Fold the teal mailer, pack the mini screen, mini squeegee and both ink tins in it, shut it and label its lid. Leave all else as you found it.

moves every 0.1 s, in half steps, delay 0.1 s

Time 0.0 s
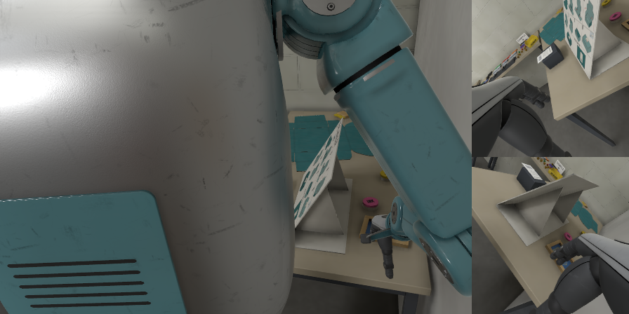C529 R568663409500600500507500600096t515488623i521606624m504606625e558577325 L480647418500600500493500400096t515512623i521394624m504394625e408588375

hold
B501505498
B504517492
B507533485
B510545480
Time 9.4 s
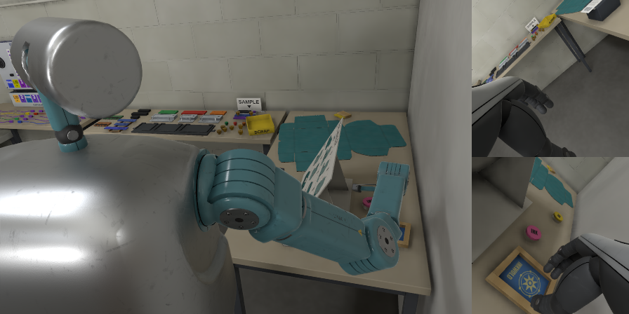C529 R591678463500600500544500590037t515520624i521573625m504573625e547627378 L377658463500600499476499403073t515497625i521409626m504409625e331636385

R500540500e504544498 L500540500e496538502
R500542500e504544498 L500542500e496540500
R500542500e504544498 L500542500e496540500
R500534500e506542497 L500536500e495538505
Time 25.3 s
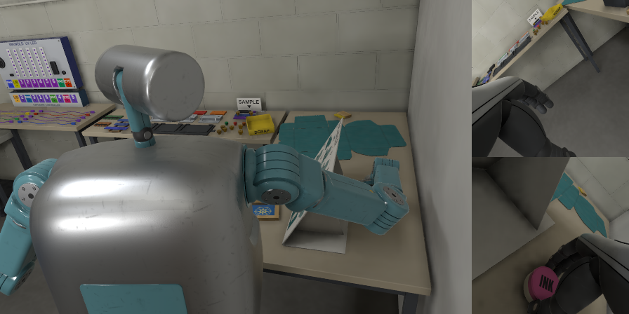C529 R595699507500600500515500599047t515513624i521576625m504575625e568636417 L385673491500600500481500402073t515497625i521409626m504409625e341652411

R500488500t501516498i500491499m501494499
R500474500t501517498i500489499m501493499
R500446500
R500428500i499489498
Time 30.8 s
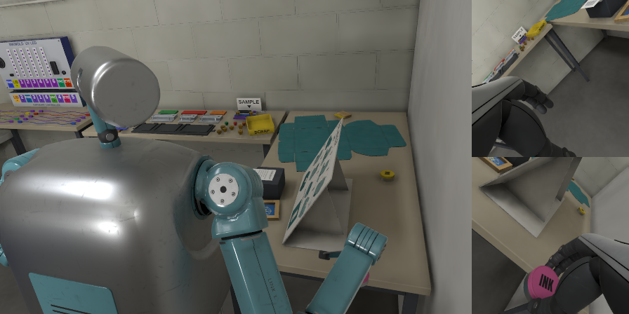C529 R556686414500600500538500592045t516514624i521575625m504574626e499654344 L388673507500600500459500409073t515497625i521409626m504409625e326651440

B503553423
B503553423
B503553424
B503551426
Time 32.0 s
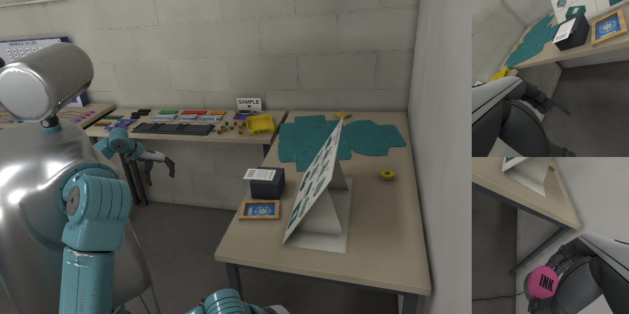C529 R499685372500600500583500556045t516514624i521575625m504574626e413654344 L409673542500600500416500446073t515497625i521409626m504409625e321651519

B501503497
B503506494
B505512487
B507519481
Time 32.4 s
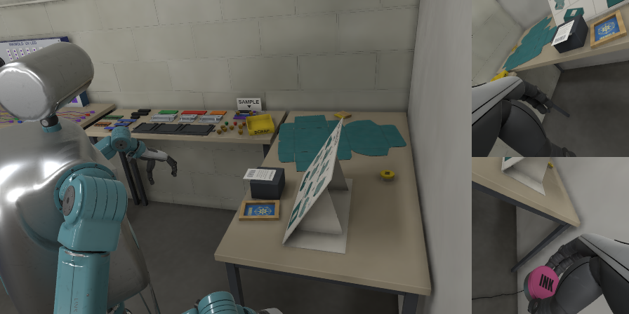C529 R497686371499600500584501554045t516514624i521575625m504574626e410654345 L411673543500600500414500448073t515497625i521409626m504409625e322651523

B509524476
B511529470
B513533465
B515537461
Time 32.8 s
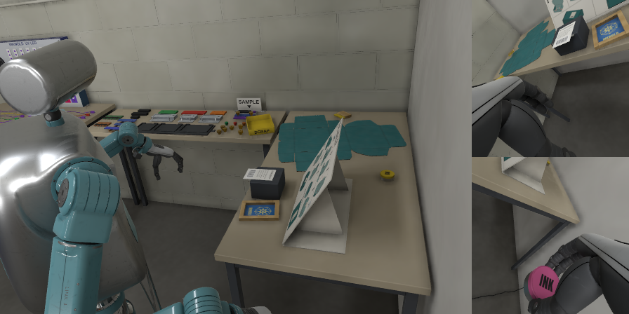C529 R490686373499600500588501548045t516514624i521575625m504574626e402654354 L416673551500600500411500455073t515497625i521409626m504409625e327651537

B518542457
B520546452
B521549448
B522552445
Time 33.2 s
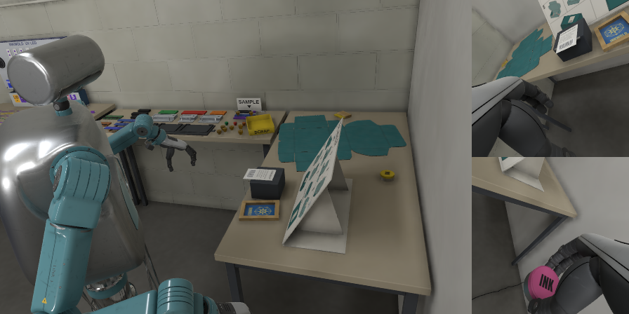C529 R477685378499600500593501536045t516514624i521575625m504574626e387654370 L428673564500600500406500467073t515497625i521409626m504409625e338651562

B524556442
B526559438
B527561436
B528562434
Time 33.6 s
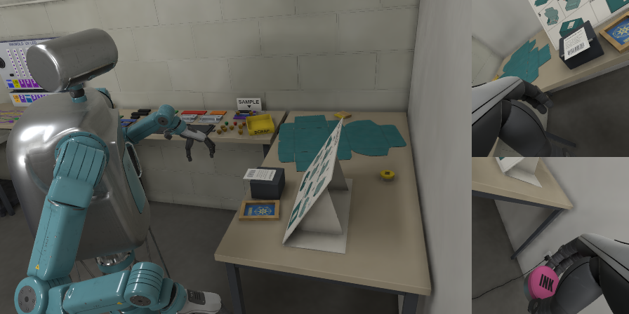C529 R462685387499600500598501519045t516514624i521575625m504574626e372654396 L447673579500600500401500484073t515497625i521409626m504409625e357651593

B529563432
B529565431
B529566430
B529566430
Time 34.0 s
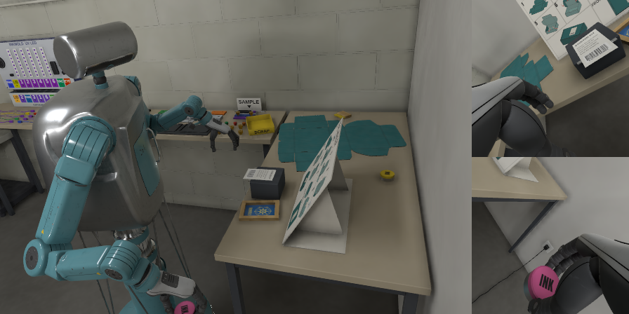C529 R446685401499600500600501498045t516514624i521575625m504574626e360654428 L471673592500600500400500505073t515497625i521409626m504409625e387651624

B530566430
B530565431
B529564432
B528563433
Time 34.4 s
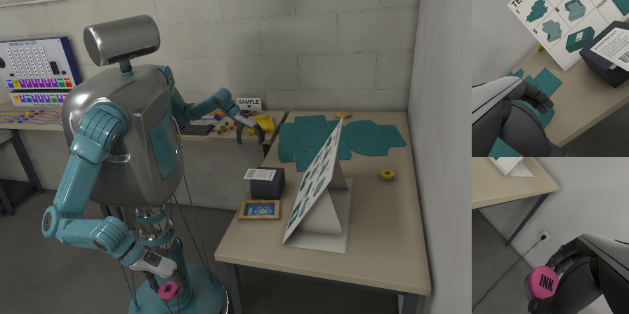C529 R433685419500600500597501476045t516514624i521575625m504574626e355654464 L499673599500600500404500527073t515497625i521409626m504409625e423651649

B527561435
B526559438
B524557441
B523554444
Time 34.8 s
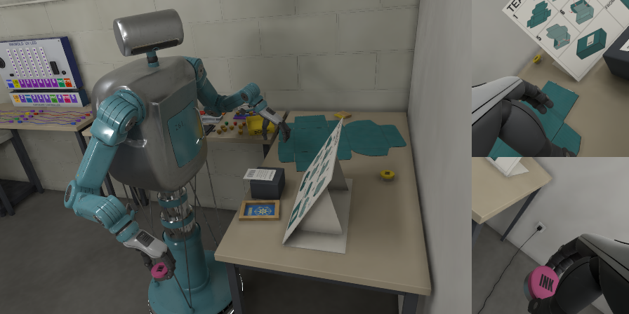C529 R425685437500600500590501457045t516514624i521575625m504574626e357654497 L526673601500600500411500546073t515497625i521409626m504409625e462651665

B522550447
B520546450
B518543455
B516539460
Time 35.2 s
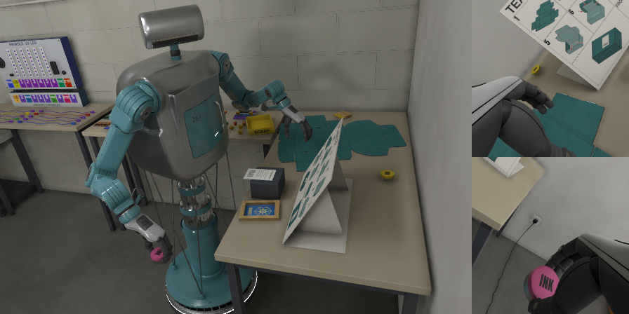C529 R421685453500600500582501443045t516514624i521575625m504574626e364654523 L548674598500600500420500560073t515497625i521409626m504409625e495651672

B514534464
B512529469
B510524474
B507520480
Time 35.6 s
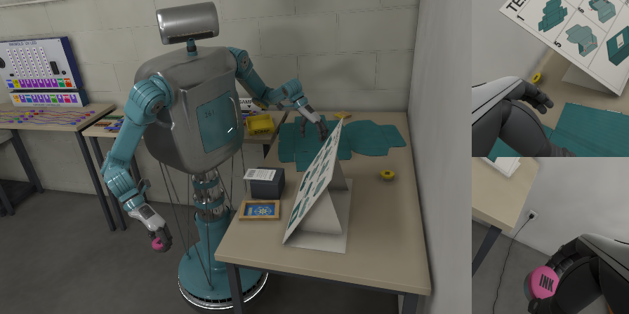C529 R420685464500600501575501434045t516514624i521575625m504574626e371654541 L562674594500600500427500568073t515497625i521409626m504409625e518651673

B505515485
B503509491
B502503496
hold
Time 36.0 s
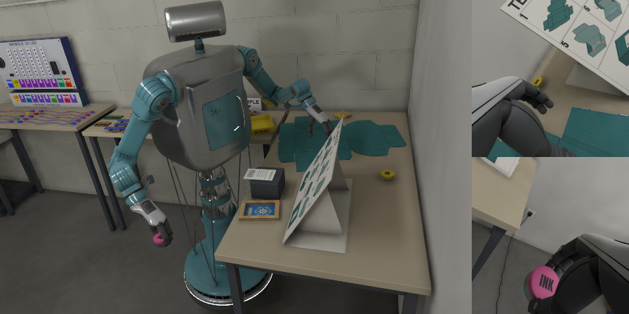C529 R420685469500600501572501430045t516514624i521575625m504574626e375654548 L568674592500600500430500572073t515497625i521409626m504409625e528651673

hold
hold
hold
hold
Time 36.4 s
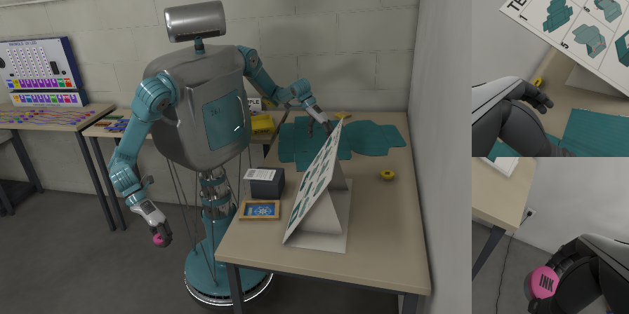C529 R420685469500600501572501430045t516514624i521575625m504574626e375654548 L568673591500600500431500572073t515497625i521409626m504409625e528651673

R543502505500498500500 L539508487500502500500
R586502510 L576516475t500501500
R606502512500496500500 L595522469500504500500
R606502512500496500500 L593520467500504500500
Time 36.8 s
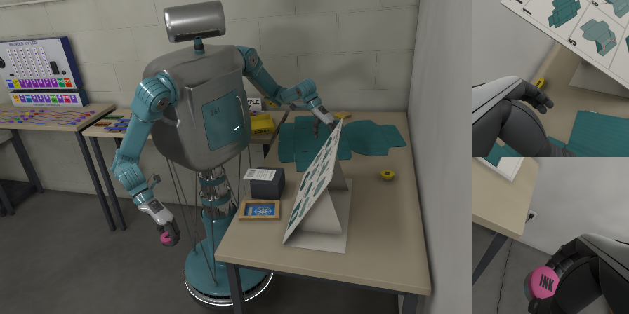C529 R428686470499600501572501431045t516514624i521575625m504574626e379657546 L576675589500600500431500573074t515497625i521409626m504409625e533651670

R602502512500496500500e559530475 L589518465500504500500
R602502512500496498500e566530476 L588520461
R604504512500496498500 L585522454500502498500
R604504512500496500500 L578522444500502498500
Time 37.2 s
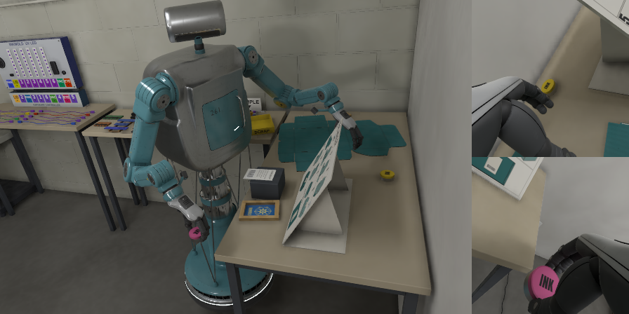C529 R451687473499600501574501433045t516514624i521575625m504574626e391663540 L595679581499600500433499574074t515498625i521409626m504409625e543650659

R604502512500496498500 L571522435
R602502514500496498500e554508463 L564522428
R602504514500496500500e552504464 L560522424
R598508511500496500500e550502464 L555522421
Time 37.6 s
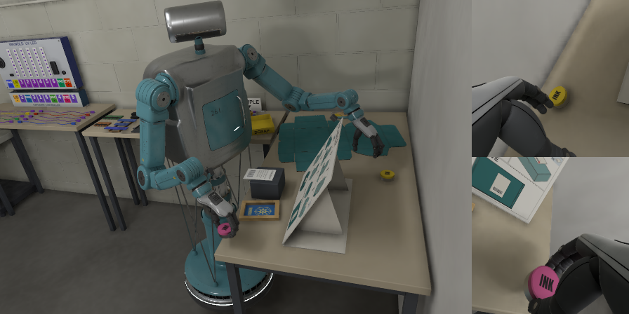C529 R473687476500600500576501435045t516514624i521575625m504574626e405666533 L611684568499600500434499575074t515498625i521409626m504409625e551648641

R578534509500496498500e531500476 L555524421
R551560506e514502496 L552522425
R523556503 L531514452
R506536503 L510504483
